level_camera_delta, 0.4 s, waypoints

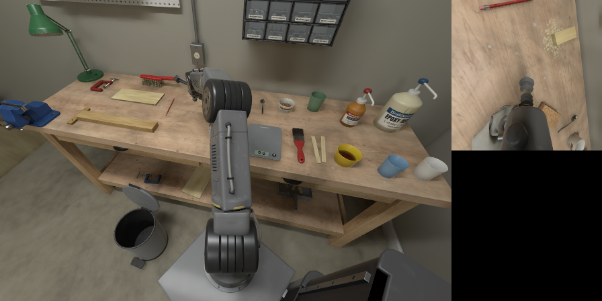R -154 512 789, -20 81 56, 25 -51 82, 40. Base. Camera 1516, 0 75 66, 100 0 0

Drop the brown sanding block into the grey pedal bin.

R500500500500500500500 B500500402
